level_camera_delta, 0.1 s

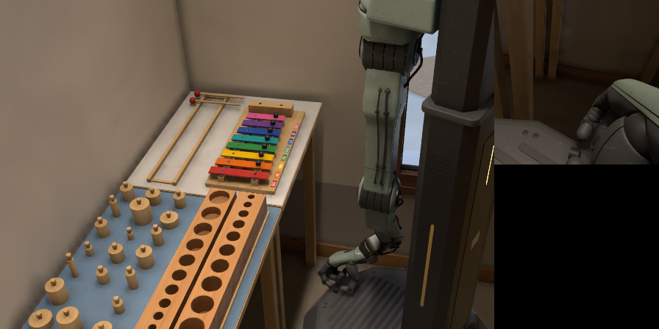R 166 1546 1360, -22 91 -35, -87 -2 49, 12, tips 22 35 128, 24 78 130, 8 52 90, -13 48 80. Base. Camera 1814, -5 60 80, 100 8 0

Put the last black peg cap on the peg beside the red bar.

R499506500500500500499t500500500i500500500m500499500r500500500 B500500500
